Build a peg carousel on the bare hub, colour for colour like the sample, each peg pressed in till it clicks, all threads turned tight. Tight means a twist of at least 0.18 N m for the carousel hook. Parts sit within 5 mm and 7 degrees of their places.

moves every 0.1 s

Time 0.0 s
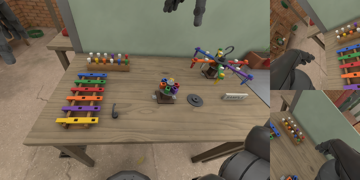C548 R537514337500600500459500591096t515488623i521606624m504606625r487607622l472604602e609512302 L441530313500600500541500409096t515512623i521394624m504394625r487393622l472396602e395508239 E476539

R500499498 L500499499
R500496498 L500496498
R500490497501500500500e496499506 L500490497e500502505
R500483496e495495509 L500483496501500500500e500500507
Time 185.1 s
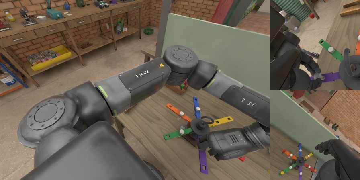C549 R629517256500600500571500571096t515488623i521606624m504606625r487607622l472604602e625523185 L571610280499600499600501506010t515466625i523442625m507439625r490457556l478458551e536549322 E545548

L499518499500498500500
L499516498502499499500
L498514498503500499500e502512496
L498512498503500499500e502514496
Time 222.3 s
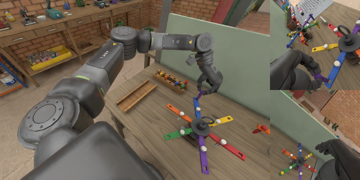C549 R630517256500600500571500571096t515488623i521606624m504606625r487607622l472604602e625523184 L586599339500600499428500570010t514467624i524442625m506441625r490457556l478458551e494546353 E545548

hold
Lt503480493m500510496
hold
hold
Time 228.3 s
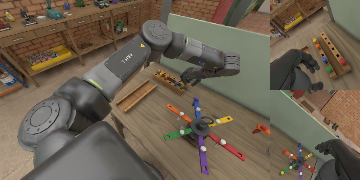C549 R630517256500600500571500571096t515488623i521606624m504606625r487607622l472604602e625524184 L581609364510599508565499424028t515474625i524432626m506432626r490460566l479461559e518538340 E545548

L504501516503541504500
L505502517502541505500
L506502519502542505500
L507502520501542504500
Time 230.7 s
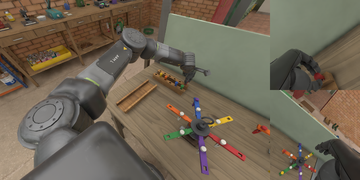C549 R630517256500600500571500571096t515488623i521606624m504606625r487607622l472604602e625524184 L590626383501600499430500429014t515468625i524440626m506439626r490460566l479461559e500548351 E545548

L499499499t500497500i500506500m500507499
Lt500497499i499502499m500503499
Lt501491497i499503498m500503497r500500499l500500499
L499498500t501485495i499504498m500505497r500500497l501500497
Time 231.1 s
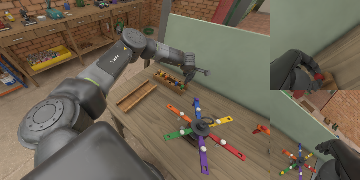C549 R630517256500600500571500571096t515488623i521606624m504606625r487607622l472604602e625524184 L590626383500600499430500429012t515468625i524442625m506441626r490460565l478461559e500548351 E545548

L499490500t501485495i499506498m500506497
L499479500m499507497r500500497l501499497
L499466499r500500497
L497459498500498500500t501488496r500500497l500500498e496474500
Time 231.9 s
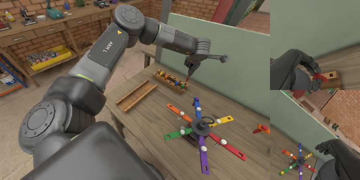C549 R630517256500600500571500571096t515488623i521606624m504606625r487607622l472604602e625523184 L585603376501600500462500407010t515466624i524442626m506440626r491459558l479459553e498531349 E545548

L481488475500458500500
L481490475500459501500i499507498r499499499l500499498
L480491474500459501500
L480492475500458501500
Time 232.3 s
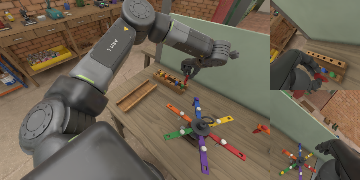C549 R630517256500600500571500571096t515488623i521606624m504606625r487607622l472604602e625523184 L577599366501600501522500402010t515467624i524442626m506440626r490458557l478458551e505526345 E545548

L480493475499458501500r500499499
L480494475499458500500e518501490
L480494475499459500500e515500491
L480493474499458501500
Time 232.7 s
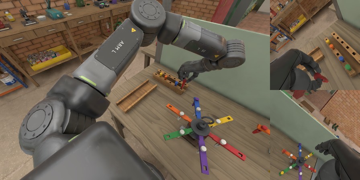C549 R630517256500600500571500571096t515488623i521606624m504606625r487607622l472604602e625523184 L569596355501600501574500433010t515467624i524442626m506441626r490458556l478458551e512526341 E545548

L480493474499458501500e509502495
L480494475499458501500e505496495
L480494475500459500500e500496499
L480494475500458500500e494499504
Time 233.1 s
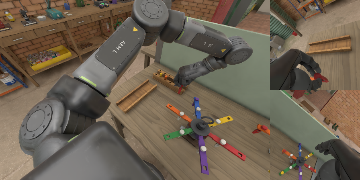C549 R630517256500600500571500571096t515488623i521606624m504606625r487607622l472604602e625524184 L561594345500600501599500488010t515467624i524442626m506441626r490458556l478458551e513525340 E545548

L480495475499458500500
L480496475499458500500
L480496475499458500500
L481497476499459500500
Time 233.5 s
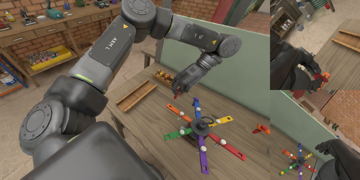C549 R630517256500600500571500571096t515488623i521606624m504606625r487607622l472604602e625524184 L553592334500600501588500547010t515467624i524442626m506441626r490458556l478458551e506524344 E545548

L484504480499467500500e476499511
L488511485499475500500e481505510
L493515491499485499500e487511509
L497515496499494499500e496510505
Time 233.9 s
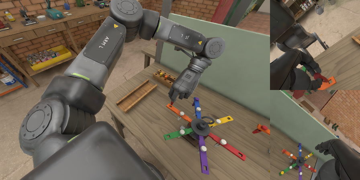C549 R630517256500600500571500571096t515488623i521606624m504606625r487607622l472604602e625523184 L549597329500600501569500572010t515467624i524442626m506441626r490458556l478458551e497526348 E545548

L499510499
L499503500
hold
hold
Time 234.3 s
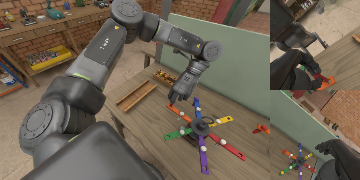C549 R630517256500600500571500571096t515488623i521606624m504606625r487607622l472604602e625523184 L549599329500600500569500572010t515467624i524442626m506441626r490458556l478458551e497527349 E545548

hold
hold
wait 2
Lt500488496i498507497m500507497
L498499500
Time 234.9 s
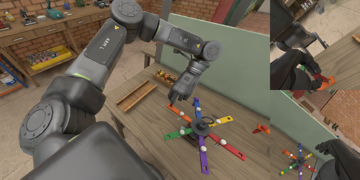C549 R630517256500600500571500571096t515488623i521606624m504606625r487607622l472604602e625523184 L549599329500600500569500572010t515467624i524443625m506441626r490458556l478458551e497527349 E545548

hold
hold
Lt502482494i498509497m500509496
Lt503480494m500510496r500499500
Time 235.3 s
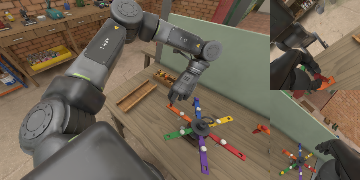C549 R630517256500600500571500571096t515488623i521606624m504606625r487607622l472604602e625523184 L549599329500600500569500572010t514467624i524443625m506441625r490457556l478458551e497527349 E545548

hold
Li498510496
hold
hold
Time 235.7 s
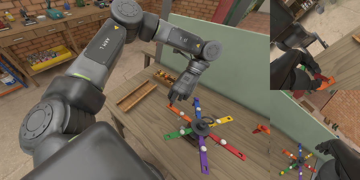C549 R630517256500600500571500571096t515488623i521606624m504606625r487607622l472604602e625523184 L549599329500600500569500572010t515466624i524443625m507440626r490457556l478458551e497527349 E545548

L500500501500498501500
L500500502500496501500
L499504501
L499508500
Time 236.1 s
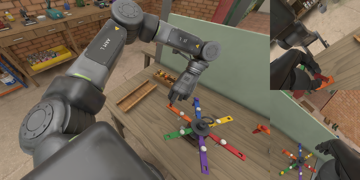C549 R630517256500600500571500571096t515488623i521606624m504606625r487607622l472604602e625524184 L549600329499600500567501574010t515466624i524443625m507440626r490457556l478458551e497528349 E545548

L499513500
L499516500
L499519500500499500500
L498519499
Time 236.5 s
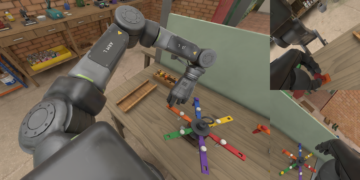C549 R630517256500600500571500571096t515488623i521606624m504606625r487607622l472604602e625523184 L549608329499600500566501575010t515466624i524443625m507440626r490457556l478458551e499532349 E545548

L498519499
L498518500
L498518500499499498500
L497518501497499497500
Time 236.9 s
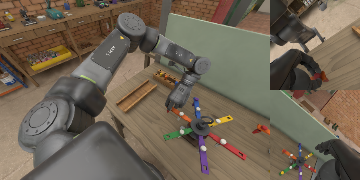C549 R630517256500600500571500571096t515488623i521606624m504606625r487607622l472604602e625524184 L549616329500600499565501576010t515466624i524443625m507441626r490457556l478458551e499536350 E545548

L497515501497500497500
L498516501498500498500
L498515501499500499500
hold
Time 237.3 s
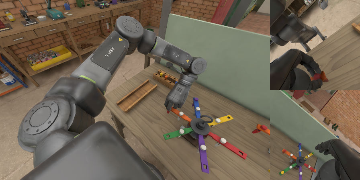C549 R630517256500600500571500571096t515488623i521606624m504606625r487607622l472604602e626524185 L549617330503600496565501576010t515468625i524444624m506442624r490457556l478458551e498539352 E545548

hold
L500512501
L501502500503500502500
L502490498504500504500
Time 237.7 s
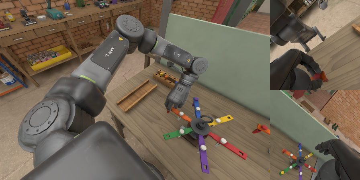C549 R630517256500600500571500571096t515488623i521606624m504606625r487607622l472604602e625524184 L549616330501600498566501576010t515467625i524443625m506442625r490457556l478458551e498538351 E545548

L502485498503500503500
L501484498
L499489498t502480493m499511495
hold
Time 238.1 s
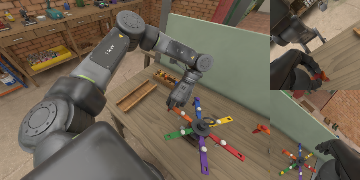C549 R630517256500600500571500571096t515488623i521606624m504606625r487607622l472604602e625523184 L549611329499600500565501576010t515467625i524443625m506441626r490457556l478458551e499535350 E545548

L498496500
hold
hold
hold
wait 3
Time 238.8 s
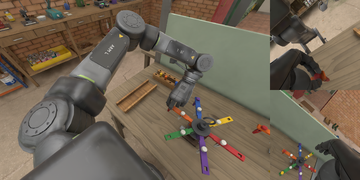C549 R630517256500600500571500571096t515488623i521606624m504606625r487607622l472604602e625523184 L549611328499600500565501576010t515467625i524443625m506441626r490457556l478458551e499535350 E545548

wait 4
Lt503481493m499512494
hold
hold
hold
L498502501
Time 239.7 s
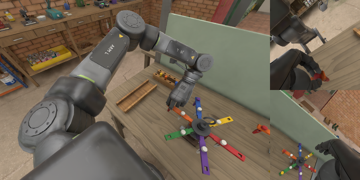C549 R630517256500600500571500571096t515488623i521606624m504606625r487607622l472604602e625523184 L549611329499600500565501576009t515467624i524443625m505441626r490457556l478458551e499535350 E545548

L497506501t502486495i498507497m500509495
L497506501t501495499i499502500m500503499
L498504501t500501500i500499500m500499500
Li500499500m500498500
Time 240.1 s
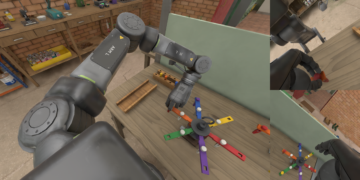C549 R630517256500600500571500571096t515488623i521606624m504606625r487607622l472604602e625523184 L549614329499600500565501576012t514469625i524442625m505440626r490457556l478458551e499536350 E545548

L499498500t500501500i500498500m500498500e503495498
L499489500500501500500t500502500i500498500m500498500e502492498
L499481502500504500500t500505500i500494500m500494500r500501501l500501501
L499480512500514500500t501506500i500492500m501493500r500500503l501503503
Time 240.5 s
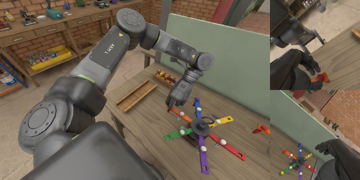C549 R630517256500600500571500571096t515488623i521606624m504606625r487607622l472604602e625524184 L549609330499600500569501572021t514472625i524437625m505435626r490457557l478459551e499534350 E545548

L499482523500526500500t501504500r500502506l500501504
L500489530500534500500r500501503l500501503
L500495534500539500500r500503504l500500505
L499499535500541500500r500502504
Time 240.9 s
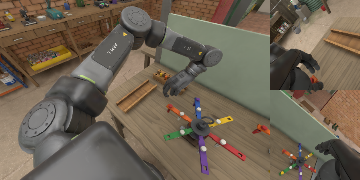C549 R630517256500600500571500571096t515488623i521606624m504606625r487607622l472604602e625524184 L549605344499600499596501528027t515475625i524433625m506432626r490460562l478461557e503532347 E545548

L499500535500540500500l501500504e505494496
L500501534501540500500
L500501535501541499500t500499500r500499501
L499502535500541499500r500499501
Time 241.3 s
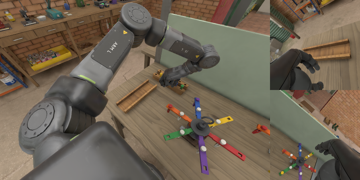C549 R630517256500600500571500571096t515488623i521606624m504606625r487607622l472604602e625524184 L550606359500600500595500469027t515474625i524433625m506432626r490460565l479461559e503530347 E545548

L499503536500541500500
L499503536501540500500
L500503535501540499500
L500503535500541499500e468502511
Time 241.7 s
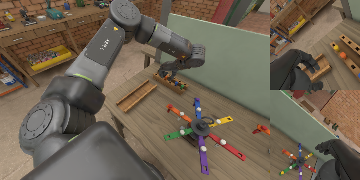C549 R630517256500600500571500571096t515488623i521606624m504606625r487607622l472604602e625524184 L550607374500600500561500421027t515474625i524433625m506432626r490460566l479461560e495528350 E545548

L499503535500541499500e465507512
L499504535500541499500e462512512
L500505535500541499500e462513510
L500506535500541499500e464514508
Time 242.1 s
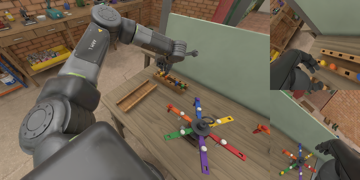C549 R630517256500600500571500571096t515488623i521606624m504606625r487607622l472604602e625523184 L551609389499600499505499400027t515474625i524433625m506432626r490460566l479461560e480532354 E545548

L500506534501540499500e467511505
L499510532501537498500
L500514528500533498500
L500516518500522499500
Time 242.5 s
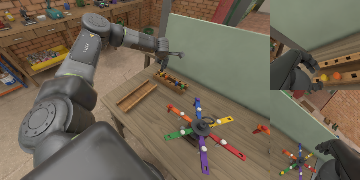C549 R630517256500600500571500571096t515488623i521606624m504606625r487607622l472604602e625524184 L551614402499600500455499411027t515474625i524433625m506432626r490460566l479461560e470537356 E545548

L499517508500510499500
L500512501
hold
hold
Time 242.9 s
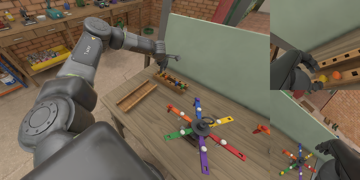C549 R630517256500600500571500571096t515488623i521606624m504606625r487607622l472604602e625523184 L551618403500600499451500413027t515474625i524433625m506432626r490460566l479461560e469540356 E545548

hold
hold
hold
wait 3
L500505499
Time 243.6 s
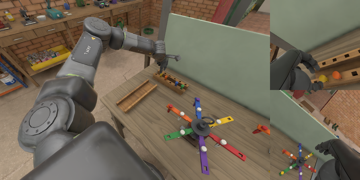C549 R630517256500600500571500571096t515488623i521606624m504606625r487607622l472604602e625524184 L551619403500600499451500413027t515474625i524433625m506432626r490460566l479461560e469540356 E545548

L500511499
L499514499
L499512499t500496500i500503500m501504500
L499508499t500494500i500505500m501506500
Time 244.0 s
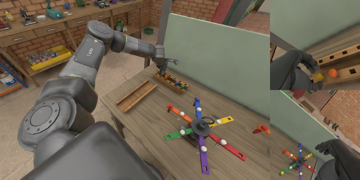C549 R630517256500600500571500571096t515488623i521606624m504606625r487607622l472604602e625523184 L551624403500600499451499413023t515472625i524434625m506434626r490460566l479461560e471543357 E545548

L500503499t500494500i500505500m500506500
Lt500495500i500505500m500506499
Lt500495500i500505500m500506499
L499499500t500500499i500505500m500501500
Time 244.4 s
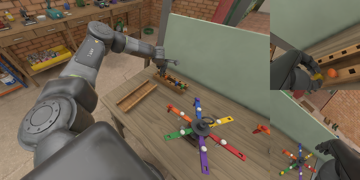C549 R630517256500600500571500571096t515488623i521606624m504606625r487607622l472604602e625523184 L551625403500600499451500413013t515468625i524441625m507439626r490460566l479461560e471544357 E545548

Lt500500499i500505500
Li500506500
L499498499t500494499i499501500m500504499
L499490499t501488497i499502498m500506497r500500498l500500498
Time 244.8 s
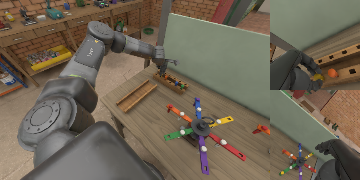C549 R630517256500600500571500571096t515488623i521606624m504606625r487607622l472604602e625523184 L551625403500600499451500413012t515468625i524443626m507440626r490460566l479461560e471544357 E545548

L499481499t501487497i499502498m500505498r500500497
L499468499t501489497i499504498m499505498l501500497
L499460497m499506498r500500497
L499459487500497500500i499505498r500500497l501500498e492479497
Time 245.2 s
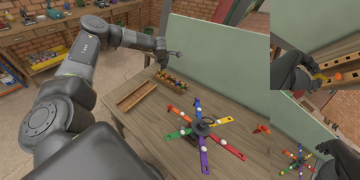C549 R630517256500600500571500571096t515488623i521606624m504606625r487607622l472604602e625523184 L551611402501600500451500413010t515466624i524442625m506440626r490460562l479461556e468539356 E545548

L497466475500493500500r500500497l500500498e491478496
L496475461500490500500
L495482452500487500500t501488496i499505498m500507497r500500497l500500498
L494487448500486501500t501487496i499506498l500499498
